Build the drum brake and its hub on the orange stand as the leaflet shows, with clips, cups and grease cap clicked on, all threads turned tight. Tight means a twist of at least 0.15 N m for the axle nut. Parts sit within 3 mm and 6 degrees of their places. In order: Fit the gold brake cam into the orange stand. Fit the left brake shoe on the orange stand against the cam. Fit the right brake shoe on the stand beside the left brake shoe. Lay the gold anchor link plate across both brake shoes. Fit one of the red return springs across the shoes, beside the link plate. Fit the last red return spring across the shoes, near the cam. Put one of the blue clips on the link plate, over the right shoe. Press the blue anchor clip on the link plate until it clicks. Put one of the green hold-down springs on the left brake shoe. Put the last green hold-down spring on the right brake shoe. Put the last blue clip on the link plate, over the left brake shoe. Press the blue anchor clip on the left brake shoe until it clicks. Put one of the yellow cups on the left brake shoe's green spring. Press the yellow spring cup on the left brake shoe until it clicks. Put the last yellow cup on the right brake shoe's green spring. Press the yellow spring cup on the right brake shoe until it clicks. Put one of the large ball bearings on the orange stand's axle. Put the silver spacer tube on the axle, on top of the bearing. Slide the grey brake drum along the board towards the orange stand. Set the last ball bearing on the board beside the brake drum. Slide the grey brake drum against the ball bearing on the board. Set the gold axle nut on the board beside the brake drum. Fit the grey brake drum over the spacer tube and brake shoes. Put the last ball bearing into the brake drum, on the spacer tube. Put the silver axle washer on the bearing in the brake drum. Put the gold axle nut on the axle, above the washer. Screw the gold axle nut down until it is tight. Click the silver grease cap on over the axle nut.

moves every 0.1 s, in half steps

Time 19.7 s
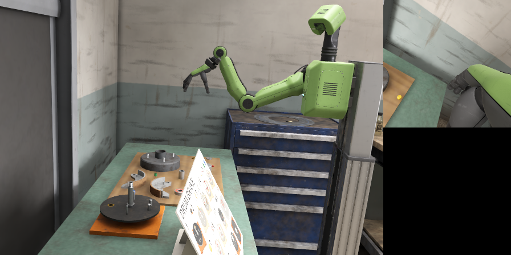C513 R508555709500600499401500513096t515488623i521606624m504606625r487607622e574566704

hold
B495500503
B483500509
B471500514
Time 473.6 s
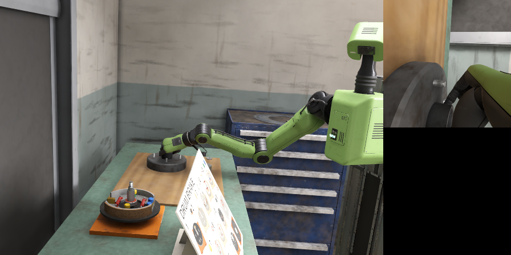C513 R476622643464561571410499455033t510506624i516563625m507545563r490543556e583609635

R502500506t504540492i506465483
R502500506500504496500
Rt506540492
hold
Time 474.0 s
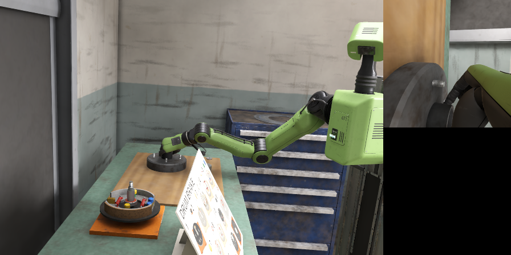C513 R476622643466562570410499457033t509506624i516563625m507545563r490543556e583609635

R502500506500504496500
R500498504495508493500t507540492i506466483
R497498503491514488500
R496498506487518488500
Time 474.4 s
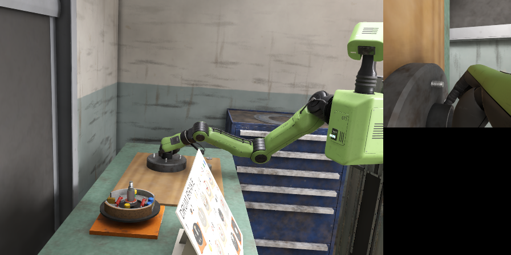C513 R476622643471566569408500461033t510505624i515563625m507545563r490543556e580608633

R497496508487520488500t509541492i507467484
R500496511486520491500
R501496513486520491500
R501496513488520492500t510542492i506468485
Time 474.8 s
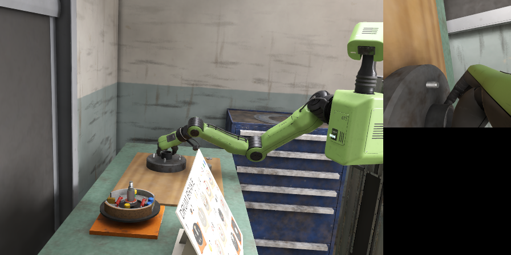C513 R475622643484575565404502473033t511505624i515562625m507545563r490543556e575605629

R501496508489516494500
R502498506494510496500
hold
hold
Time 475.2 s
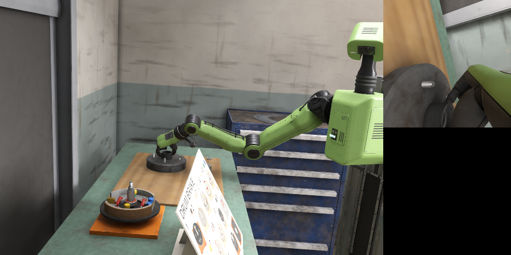C513 R475622644490578561402503480033t512506624i516563625m507545563r490543556e572603628

R502498495501500497500
R498498484501496497500t510541492
R495496470503490497500
R491496456503486497500
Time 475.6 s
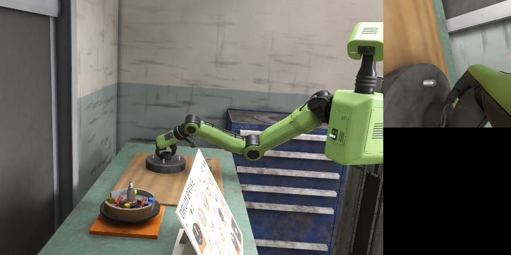C513 R474622640488578562403506474033t515506624i516563625m507545563r490543556e572603626

R490496442506480498500
R488496432507474502500
R488498427508472503500
R489498429509472505500
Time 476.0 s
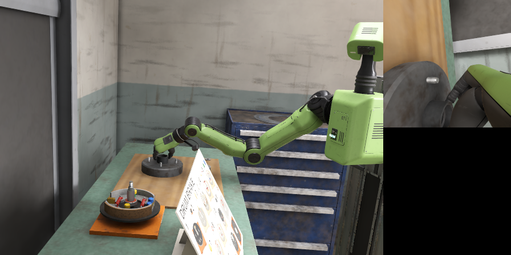C513 R471621627476574563410507458032t518507624i516564625m507545563r490543556e571605620

R491498433511472506500t502539492i506466483
R491500435512472508500
R491500433512472508500
R492500430511472511500
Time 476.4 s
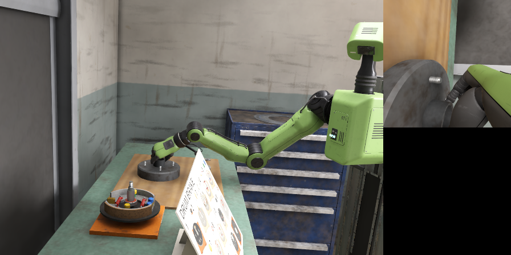C513 R469621615460567562420507441032t518507624i516563625m507545563r490543556e573609615

R492500430511472511500
R492500430511472513500
R491500428511472513500
R491500428511474513500
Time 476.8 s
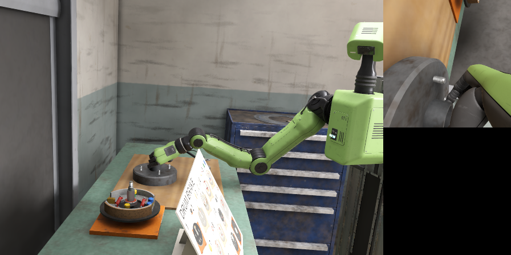C513 R467621601443558558432507427032t518507624i516563625m507545563r490543556e575613608

R488500427510476513500
R488502427510476513500t501540492
R491502428510478513500
R491500428507480512500
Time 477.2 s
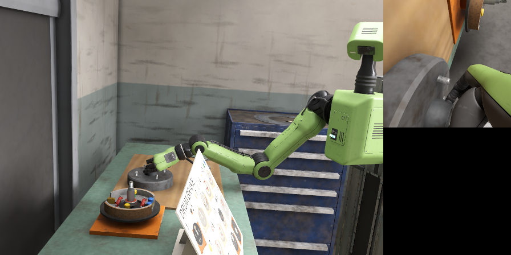C513 R464622587429548552444507417032t518506624i516563625m507545563r490543556e577615601

R488500427506482510500
R489500429506484509500
R490500435503488507500
R491500445502490506500t500540492i506467484
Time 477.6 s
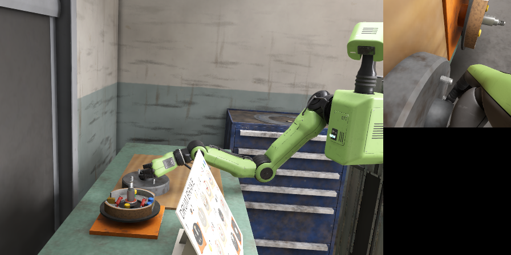C513 R461622576422543546452507413032t518506624i516562625m507545563r490543556e577615593

R494498457501492504500
R496498467
R496498480
hold
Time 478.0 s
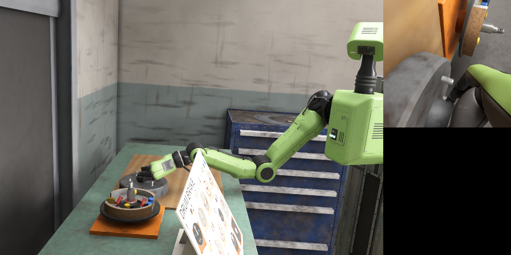C513 R460622569420542543455507411032t517507624i515562625m507545563r490543556e576614589

R500498494500500500500
hold
Rt500530496i505474489
R499498498t500510500i502491498
R500500500t500499500i500501500
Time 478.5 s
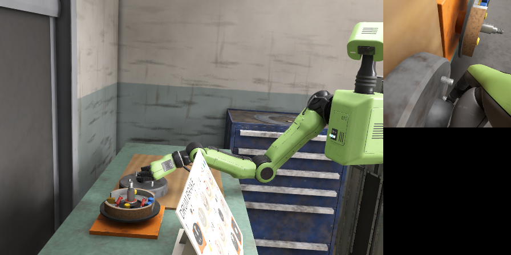C513 R460622569420542543455507411034t517505624i515563625m507545563r490543556e576614589

Rt500498500i500502500
Rt500498500i500503500
Rt500497500i500504500
Rt499493500i500519500m500499505r500498504
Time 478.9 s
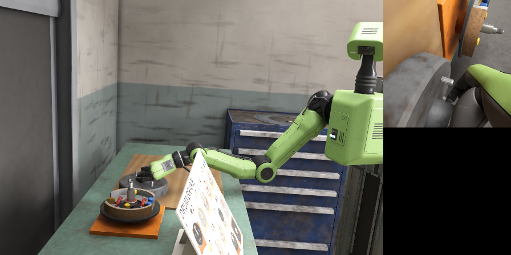C513 R460622569420542543455507411040t517501624i515568625m507545563r490543556e576614589

Ri500522500m500498507r500497506
Rt499499500m500498507r500498508
R500496500t499505500m500500506
R500492500t499508500m500501504r500500504
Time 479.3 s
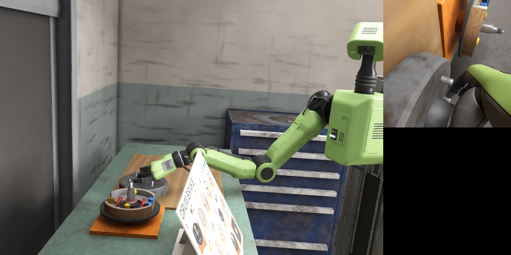C513 R460621569420542543455507411051t515500624i515588625m507543572r490540564e576614589

R500484500m500501503
R500480500t500504500
R500478500
R500478500
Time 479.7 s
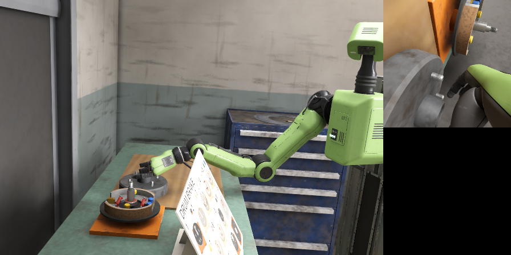C513 R460617569420542544455507411046t515505624i515588625m507543574r490540566e575613589

R500486500
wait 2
Ri500501500m500500501
Rt500496501i502506501m499501512
Rt500490501i505509501m498513534
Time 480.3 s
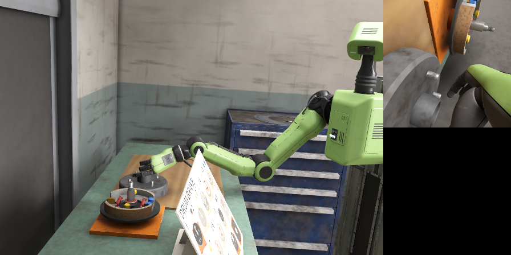C513 R460616569420542544455507411048t515504624i516591626m506543578r490540566e575613589

Rt500486499i506510500m499544547
Rt500488498i506511498m501557536
Rm502542514
Rm501524501
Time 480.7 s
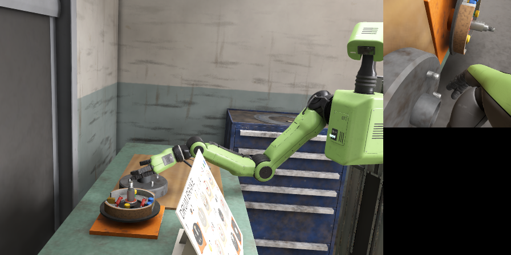C513 R460616569420542544455507411096t515489623i523605625m506597626r490540566e575613589

hold
hold
R502502499500500504500t500508501i500492501m500489500
R502504499499498509500t500511501i500488501
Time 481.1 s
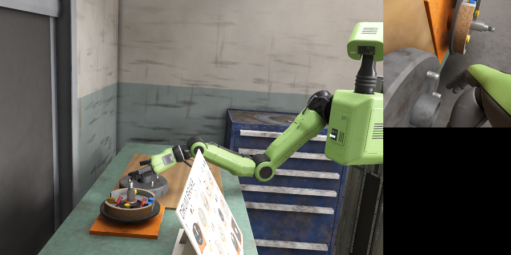C513 R460616569420541543455506411096t515490624i523603625m506603626r490540566e575613589

R504504499500498511500t500508501i500492501m500489500
R504502499501498513500t500505500i500496500
R504502499501498513500t500504501i500499500m500499500
R506504498502498510500t500512501i500495500m500496500r500501498
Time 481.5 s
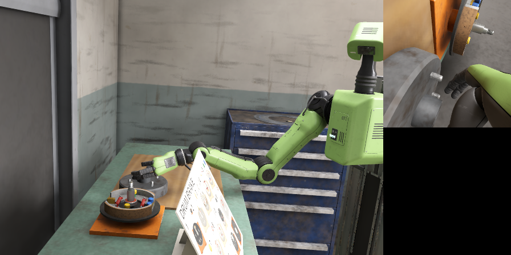C513 R461617569416534542456502410078t515500625i523593626m506593626r490540566e578616590

R506504498502498510500t500502500i500501500m500499500r500501500
R506504498500498511500t500507500i500498500m500496499r500500499
R504510499t500495499i500501499m500502499r500500501
R502514499m500502500
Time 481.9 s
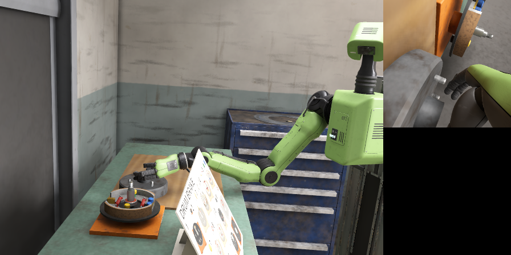C513 R462618569413528541457500410070t515506625i523591626m506590625r490540565e581618591

R502518499i500501500r500500501
R500516500
R500512500t500499500
R500510500
